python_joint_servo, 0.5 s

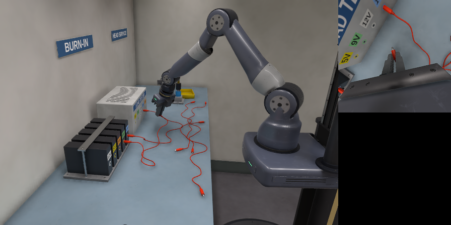R joints 34 50 81 -9 27 19, 532 -337 78, 27 -27 -92, -71 -70 0, 9. Torso joints 515. Camera 446 864 557, 3 -93 -37, -100 -3 1
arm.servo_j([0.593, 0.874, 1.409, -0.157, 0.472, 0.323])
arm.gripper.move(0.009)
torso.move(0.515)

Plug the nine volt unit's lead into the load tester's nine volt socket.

arm.servo_j([0.612, 0.884, 1.353, 0.157, 0.512, -0.306])
arm.gripper.move(0.000)
